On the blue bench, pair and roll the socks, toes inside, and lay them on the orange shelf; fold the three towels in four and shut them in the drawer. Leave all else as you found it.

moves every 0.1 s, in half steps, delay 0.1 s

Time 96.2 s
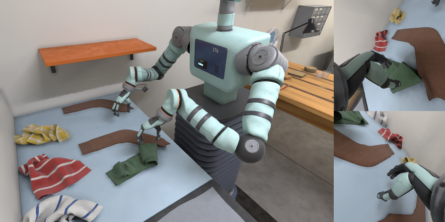C532 R449640464499600500429500430053t512506604i518572605m504572605e489618547 L488633403497600499596503528050t513492605i518429606m503429605e569607365

L514524498495504521500t500501500
L514524498495504521500m500499500
L513524499495504521500
L514526500495504521500t500501500i500499500
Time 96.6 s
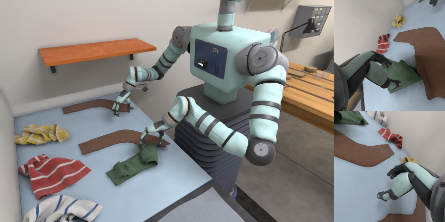C532 R449640464499600500429500430053t512506604i518572605m504572605e489618547 L490637402483599496595517525050t513492605i518429606m503429605e579610365

L516526499495504521500
L514526498493504520500
L508524499496504512500
L504524501
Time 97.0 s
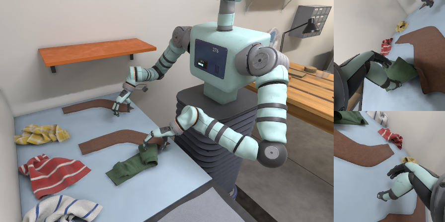C532 R449640464499600500429500430053t512506604i518572605m504572605e489618547 L492642402469595492592532521052t513493605i518428606m503428605e588611365

L502524501
L500524500
L500524500
L502522501t500497500i500501500m500503500
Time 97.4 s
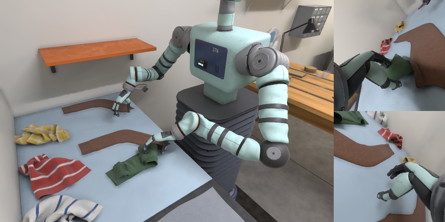C532 R449640464499600500429500430053t512506604i518572605m504572605e489618547 L492647402468595493592533520052t513493605i518428606m503428605e588612367

L500514500499500502500i500500499m500501500
L498510499499500504500t501493500i500503500m500503500
L496510499499500504500t501488499i500507499m500504499
L494510498499500504500m500505499
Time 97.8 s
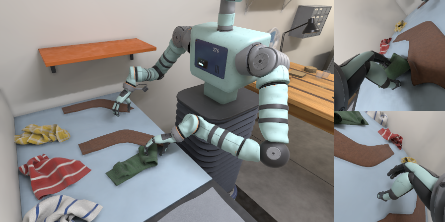C532 R449640464499600500429499430053t512506604i518572605m504572605e489618547 L492649402467594493592534520046t513489604i518430605m503430605e589613367

L494508498498500506500t501489498i500509499m500506499
L496504499498498506500t500490498i500509499m500507499
L497504500498498506500t500492499m500506500
L497504500498500506500t500493499i500507499m500506500
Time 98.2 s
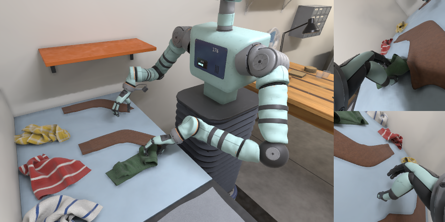C532 R449640464499600500429500430053t512506604i518572605m504572605e489618547 L490649402463593491590538520025t514476602i518439604m503437604e589614369

L497504498499500504500t500495499i500506499m500505500
L497504498499500504500t500495499i499506499m500505499
L497506500499500504500t500495499i499506499m500505499
L497506500499500504500t500495499
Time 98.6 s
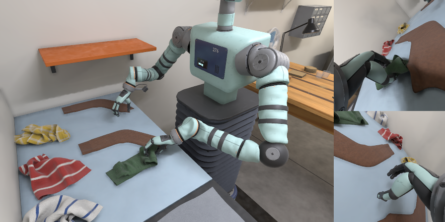C532 R449640464499600500429499430053t512506604i518572605m504572605e489618547 L489650401459591491589542520017t514472602i518443604m503441604e590615369

L497504498499500504500t500495499i500506499m500504500
L497506498499500504500t500495499m500504500
L497506498499500504500t500495499m500504500
L496506499499500504500t500494498i500506499m500504499
